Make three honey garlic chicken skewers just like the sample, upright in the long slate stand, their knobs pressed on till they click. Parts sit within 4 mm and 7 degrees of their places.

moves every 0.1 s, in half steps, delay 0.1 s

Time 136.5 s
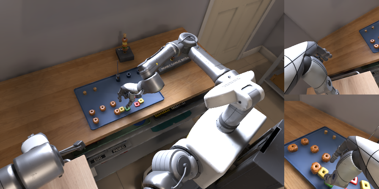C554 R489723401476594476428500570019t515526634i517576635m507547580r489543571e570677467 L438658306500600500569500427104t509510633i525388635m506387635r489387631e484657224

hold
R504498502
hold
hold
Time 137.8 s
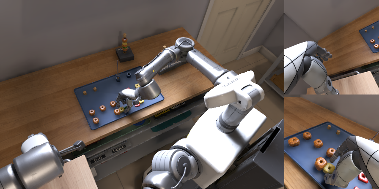C554 R487733399476594475428500569019t515526634i517576635m507547580r489543571e568683465 L438658306500600500569500427104t509510633i525388635m506387635r489387631e484657224

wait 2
Rt500502500i499497500
Rt501504500i500496500
Ri500495500
Rt500503500i500495500
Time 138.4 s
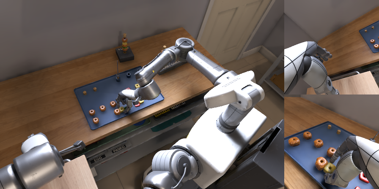C554 R487733399476594475428500569016t515528634i516574635m507547580r489543571e568684465 L438658306500600500569500427104t509510633i525388635m506387635r489387631e484657224

Rt500503500i500495500
Rt500499500i500499499
Rt500504499i500495498m500500499r500500499
Rt500505499m500500497r500500497
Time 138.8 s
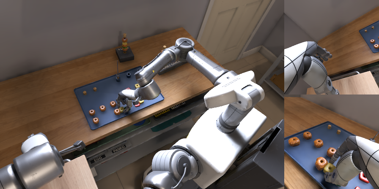C554 R487733399476594475428500569013t515529634i516571636m507547580r489543571e568684465 L438658306500600500569500427104t509510633i525388635m506387635r489387631e484657224

R503486500
R503466500t500505499m500500496r500500497
R510448508t500505499r500500497
R520438519t500505499m500500497r500500497
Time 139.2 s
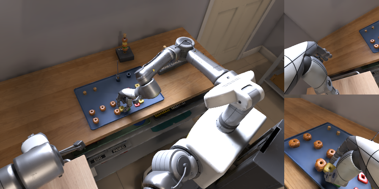C554 R487730399476594475428500569012t515530634i516570635m507547577r489543568e568682465 L438658306500600500569500427104t509510633i525388635m506387635r489387631e484657224

R539438537t500505499m500500497r500501498
R555446555500502500500e569470538
R567456569t500505499m500501498r500501499e587478540
R573462575499502499500
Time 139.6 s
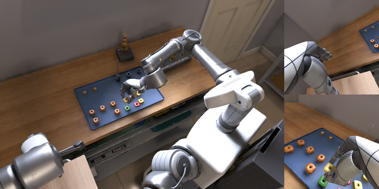C554 R494718407476594475429500570012t515530634i516570635m507547573r489544565e577674471 L438658306500600500569500427104t509510633i525388635m506387635r489387631e484657224

R574464576499502499500
R575466578
R577466576501502499500
R575466578
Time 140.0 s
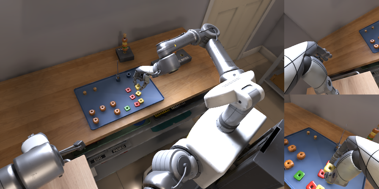C554 R509710423476594475429500571013t515530634i516570635m507548572r489545564e602669479 L438658306500600500569500427104t509510633i525388635m506387635r489387631e484657224

R574466576500502500500
R575466578500504500500
R575464578
R575464578499502499500
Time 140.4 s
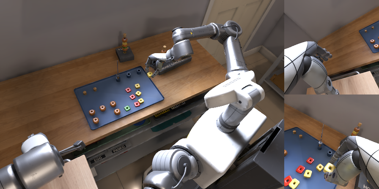C554 R525703440475594476431500572013t515530634i516570635m507548572r489545564e630664479 L439658306500600500569500427104t509510633i525388635m506387635r489387631e484657224

R575466578499502499500
R574468576500502500500
R572466577500504500500
R572468580t500505499i501496500
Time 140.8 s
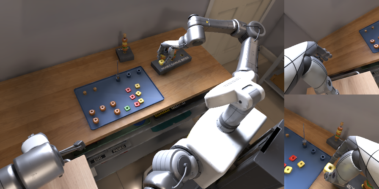C554 R541695457475594476432500573013t515530634i516570635m507548572r489545564e655658472 L439658306500600500569500427104t509510633i525388635m506387635r489387631e484657224

R568470584500502500500t500505499
R565474587500502500500t500505499i501495499
R558478588500502500500t500506499
R549482590500502500500t499506499i500494499
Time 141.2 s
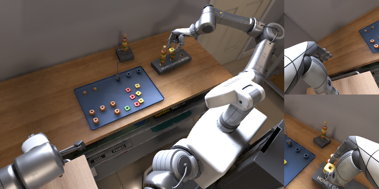C554 R555689475475594477434501575012t515530634i517570636m507548572r489545564e671653462 L439658306500600500569500427104t509510633i525388635m506387635r489387631e484657224

R537488583500504500500t499506499
R523494568t500505499
R510498547t500505499
R504500529t500505499
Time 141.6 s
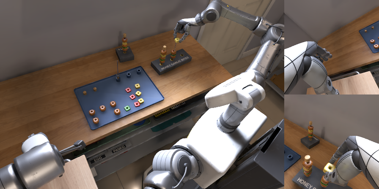C554 R563686493474594477435501576012t515531634i516570636m507548571r489545564e674652460 L439658306500600500569500427104t509510633i525388635m506387635r489387631e484657224

R502500511t499505499
R503500503t499505499
Rt499506498
Rt499506498
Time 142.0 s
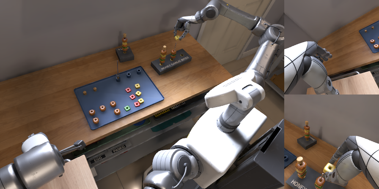C554 R563686498474594477435501576012t515530634i516570636m507548571r489545564e673654461 L439658306500600500569500427104t509510633i525388635m506387635r489387631e484657224

Rt499506499
Rt499505499
R500498497t499505499
Rt499505499
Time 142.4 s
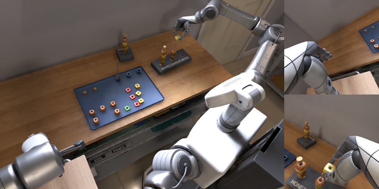C554 R563687498474594477435501576012t515530634i516570636m507548571r489545564e673654461 L439658306500600500569500427104t509510633i525388635m506387635r489387631e484657224

R500498497t499505499
Rt499505499
Rt499506499
Rt499506498
R502500496t499506498
R498506483t499505498
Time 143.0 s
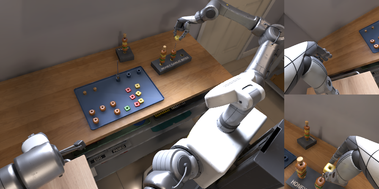C554 R563686497474594477435501576012t515531634i516570636m507548571r489545564e673654461 L439658306500600500569500427104t509510633i525388635m506387635r489387631e484657224

R496512474501500501500t499505499e503492494
R495514480t499505499e502492496
R500514492t499505499
R501520499t499506499
